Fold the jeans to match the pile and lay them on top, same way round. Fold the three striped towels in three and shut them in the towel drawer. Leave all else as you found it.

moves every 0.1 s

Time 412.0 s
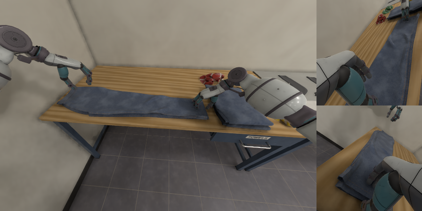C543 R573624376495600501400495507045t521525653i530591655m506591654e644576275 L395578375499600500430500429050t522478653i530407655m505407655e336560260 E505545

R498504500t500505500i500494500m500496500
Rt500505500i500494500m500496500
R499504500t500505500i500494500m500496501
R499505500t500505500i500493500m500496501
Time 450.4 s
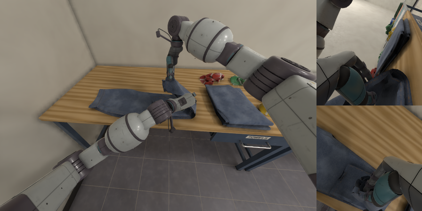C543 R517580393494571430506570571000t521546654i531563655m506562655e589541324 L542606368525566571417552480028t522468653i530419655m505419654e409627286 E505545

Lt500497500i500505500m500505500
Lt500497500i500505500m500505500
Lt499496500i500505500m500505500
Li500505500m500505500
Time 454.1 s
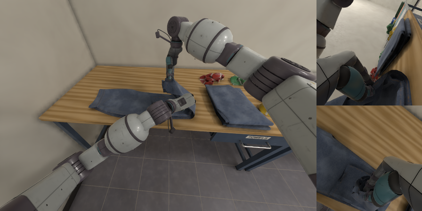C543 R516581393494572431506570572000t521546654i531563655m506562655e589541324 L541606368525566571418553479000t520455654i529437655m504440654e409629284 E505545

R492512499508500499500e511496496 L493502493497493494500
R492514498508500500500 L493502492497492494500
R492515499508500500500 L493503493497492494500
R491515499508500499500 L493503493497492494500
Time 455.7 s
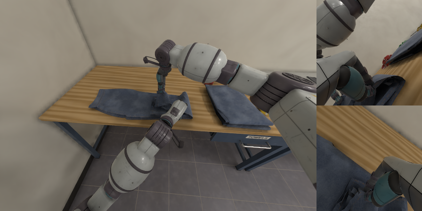C543 R504603393497594465507535594000t521546654i531563655m506562655e598551320 L530610357521569569453569445000t520454654i529437655m504440654e429650246 E505545

hold
hold
Rt504527489i498485493m501492495
R500500501t502509496i499504500m500507499
R500500503t501486500i500520501m500520501
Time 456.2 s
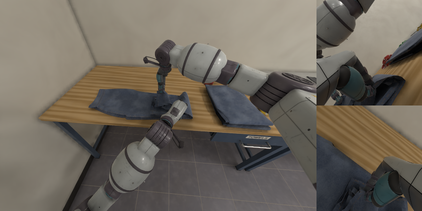C543 R504604394497594465507535594000t520547653i529566655m506566654e598551320 L530610358521569569453569445000t520454654i529437655m504440654e429650246 E505545

R500500504t501478500i501525500m499523500
R500500504t500476501i500523499m500518499
R500501504t500488500i500512499m500513499
R500501503501500499500m500507500
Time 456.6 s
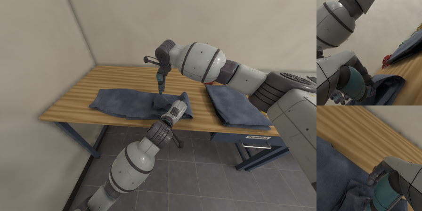C543 R504604395497594465507535593043t521525653i530590654m506587654e597551320 L530610358521569569453569445000t520454654i529437655m504440654e429650246 E505545

R500500503
R500500503
R500500504
R500501504
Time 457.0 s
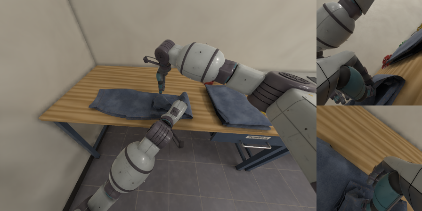C543 R504604397498594466507534594046t521525653i530591654m506591654e596551321 L530610358521569569453569445000t520454654i529437655m504440654e429650246 E505545

R500500504
R500500503
R500500502
hold
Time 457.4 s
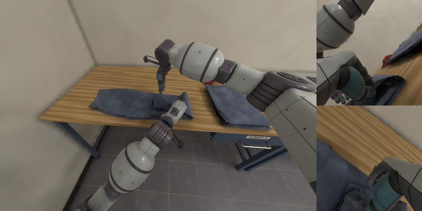C543 R504604398498594466507534594046t521525653i530591654m506591654e595551321 L530610358521569569453569445000t520454654i529437655m504440654e429650246 E505545

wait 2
R500495503501501500500
R500490506502501500500
R499484509503500500500
R499480511503500500500
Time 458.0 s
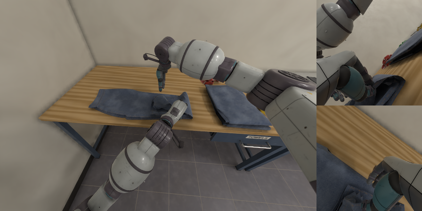C543 R504600400498595468508532595046t521525653i530591654m506591654e594549321 L530610358521569569453569445000t520454654i529437655m504440654e429650246 E505545

R499478513504500500500e496486503
R499478513504500500500e496485503
R498482510503500500500
R498488507502500500500
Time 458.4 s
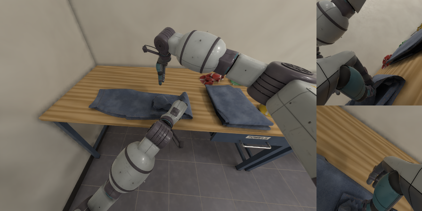C543 R503592406498596473508527596046t521525653i530591654m506591654e592544323 L530610358521569569453569445000t520454654i529437655m504440654e429650246 E505545

R500494505
R500497502
hold
hold
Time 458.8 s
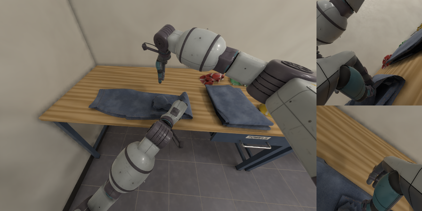C543 R503590407498596474508526596046t521525653i530591654m506591654e592543323 L530610358521569569453569445000t520454654i529437655m504440654e429650246 E505545

R501503496500499500500
R501506493500497500500
R501509489500496500500
R501510486500495500500
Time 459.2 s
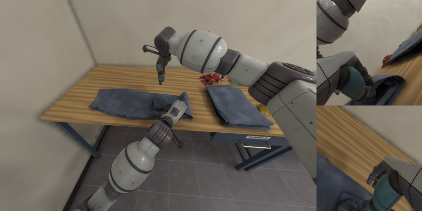C543 R503591405498597474505526596046t521525653i530591654m506591654e594545322 L530610358521569569453569445000t520454654i529437655m504440654e429650246 E505545

R501512485500495500500
R501513487500495500500
R501514488500494500500
R501514489500494500500e510505495
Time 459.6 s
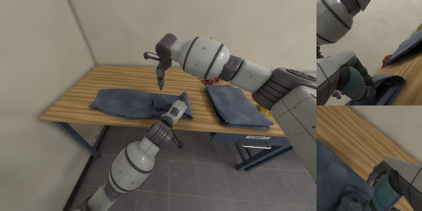C543 R504597398501597474497526597046t521525653i530591654m506591654e598548320 L530610358521569569453569445000t520454654i529437655m504440654e429650246 E505545

R501515489500495500500
R500515490500495500500
R499515491500496500500
R500516492500498500500
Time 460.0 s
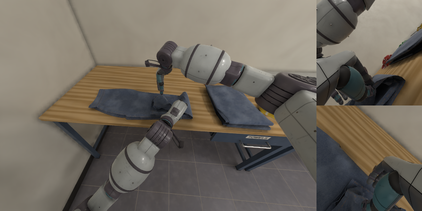C543 R504604394503597475490525596046t521525653i530591654m506591654e601551318 L530610358521569569453569445000t520454654i529437655m504440654e429650246 E505545

R500516493500498500500
R500517493
R499514495499499501500
R499510497499499500500
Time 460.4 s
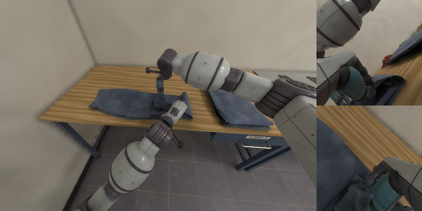C543 R504610391503597475488526596046t521525653i530591654m506591654e603555317 L530610358521569569453569445000t520454654i529437655m504440654e429650246 E505545

R500505499500499500500
hold
R500500499
hold
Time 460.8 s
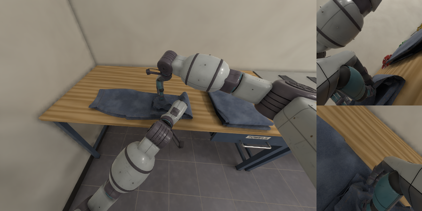C543 R504612391503597475487526596046t521525653i530591654m506591654e603556316 L530610358521569569453569445000t520454654i529437655m504440654e429650246 E505545

hold
hold
Rt500505500i500497500m500497500
Rt500506500i500496500m500495500
Rt500506500i500496500m500495500
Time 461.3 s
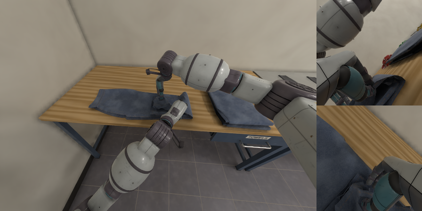C543 R504612391503597475487526596038t521529653i530588654m506588654e603556316 L530610358521569569453569445000t520454654i529437655m504440654e429650246 E505545

Rt500504500i500496500m500495500
Rt500504500i500496500m500495500
Ri500496500m500495500
Rt500504500i500496500m500495500
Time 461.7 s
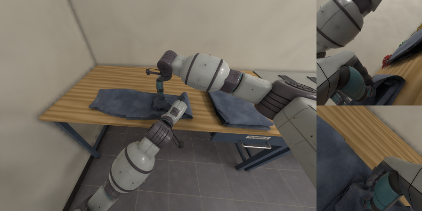C543 R504612391503597475487526596029t522533653i530583654m506582654e603556316 L530610358521569569453569445000t520454654i529437655m504440654e429650246 E505545

Rt500504500i500496500m500495500
Rt500504500i500496500m500495500
Rt500504500i500496500m500495500
Rt500504500i500496500m500495500
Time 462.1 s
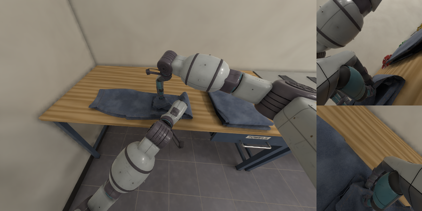C543 R504612391503597475487526596018t522538653i530578654m506575655e603556316 L530610358521569569453569445000t520454654i529437655m504440654e429650246 E505545

Rt500504500i500496500m500495500
Rt500504500i500496500m500495500
Rt500505500i500496500m500495500
Rt500505500i500496500m500495500
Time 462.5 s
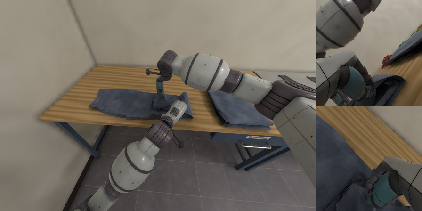C543 R504612391503597475487526596008t522543653i530573654m506569655e603556316 L530610358521569569453569445000t520454654i529437655m504440654e429650246 E505545

Rt500505500i500496500m500495500
Rt500505500i500495500m500494500
Rt500505500i500495500m500494500
Rt500505500i500495500m500495500
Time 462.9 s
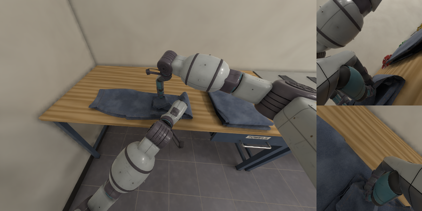C543 R504612391503597475487526596000t522548654i530568655m506563655e603556316 L530610358521569569453569445000t520454654i529437655m504440654e429650246 E505545

Rt499506499i500495500
Rt500507499i500494499
Rt500504499i500493499m500498499
Rt501514496i500492497m500494497
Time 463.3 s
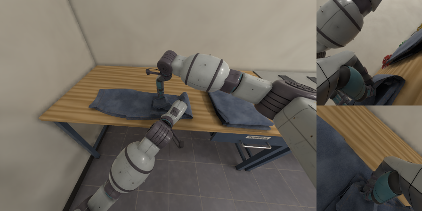C543 R504612391503597475487526596000t521548654i530565655m506563656e603556316 L530610358521569569453569445000t520454654i529437655m504440654e429650246 E505545

Rt502525491i499485494m501491495
Rt503532486i499482491m501488493
hold
hold
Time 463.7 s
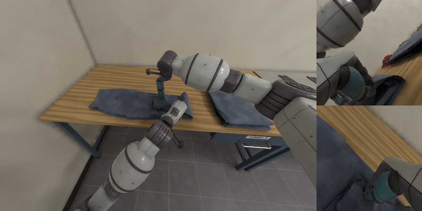C543 R504612391503597475487526596000t519552653i525564654m504561655e603556316 L530610358521569569453569445000t520454654i529437655m504440654e429650246 E505545

hold
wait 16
R500498502
R501495504499501500500
R502491506e497491503
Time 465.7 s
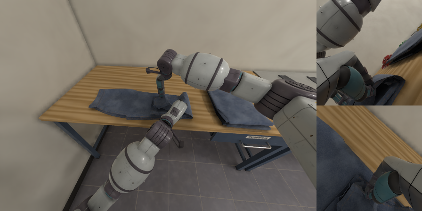C543 R504610392503596474488526596000t519552653i526564654m503561655e603555317 L530610358521569569453569445000t520454654i529437655m504440654e429650246 E505545

R502489507498501500500
R502487507498502500500
R502488508498502499500
R502488508498502499500
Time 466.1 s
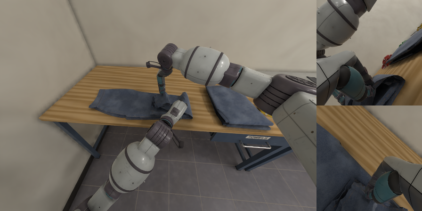C543 R505605395503596471490529595000t519552653i526564654m503561655e601552318 L530610358521569569453569445000t520454654i529437655m504440654e429650246 E505545

R501488508498501500500
R502487508498501500500
R502487508498502500500
R502487508498502499500
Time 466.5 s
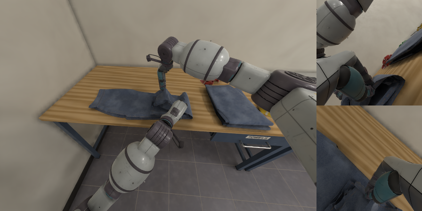C543 R506600398502595468493532594000t519552653i526564654m503561655e598549320 L530610358521569569453569445000t520454654i529437655m504440654e429650246 E505545

R502489507
R501491506499501500500
R501493504499501500500
hold
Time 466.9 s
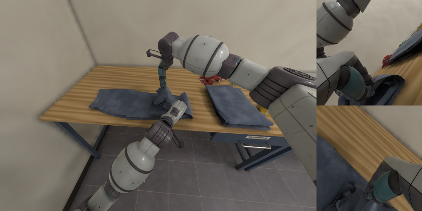C543 R506597400502594466494534594000t519552653i526564654m503561655e596547321 L530610358521569569453569445000t520454654i529437655m504440654e429650246 E505545

R500498501
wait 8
R500499500
R501495500500501500500
R503490501
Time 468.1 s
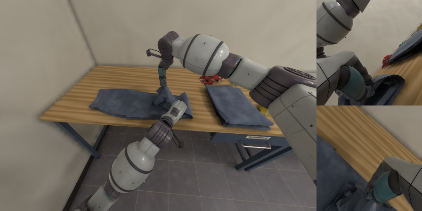C543 R506596400502594466494534594000t519552653i526564654m503561655e596547321 L530610358521569569453569445000t520454654i529437655m504440654e429650246 E505545

R504484502500501500500e502489500
R505480502499501500500e502486500
R506478502499502500500
R506478502500502500500
